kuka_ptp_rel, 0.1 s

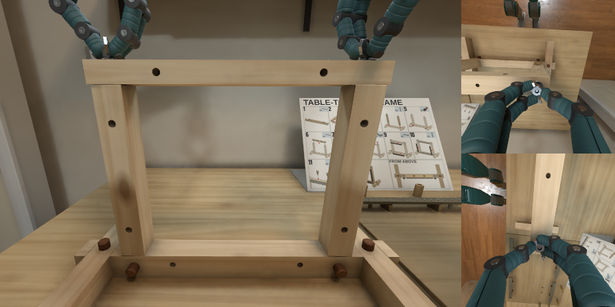R joints 134 63 -102 96 123 -85 44, 462 -162 325, 1 0 -100, 99 17 1, 4, tips 0 -11 145, 12 6 145, -12 13 147. L joints 123 61 -87 94 117 -93 -32, 465 144 326, -1 0 -100, 1 100 0, 4, tips 0 12 145, 12 -13 147, -12 -5 145. Torso joints 468. Base. Head 0 15. Camera 200 0 265, 96 0 -26, 0 -100 0

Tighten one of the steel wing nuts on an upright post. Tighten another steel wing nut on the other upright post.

R: PTP_REL {A1 1.61, A2 -0.61, A3 -2.60, A4 -0.31, A5 1.43, A6 1.11, A7 11.30}
R: GRIP(0.0)
R: SET_thumb({thumb_x 0.0, thumb_y 2.0, thumb_z -1.0})
R: SET_index({index_x 0.0, index_y -1.6, index_z -0.5})
R: SET_middle({middle_x 0.0, middle_y -2.0, middle_z -1.0})
L: PTP_REL {A1 -0.67, A2 -0.15, A3 1.03, A4 0.05, A5 -0.59, A6 -0.65, A7 -11.70}
L: GRIP(0.0)
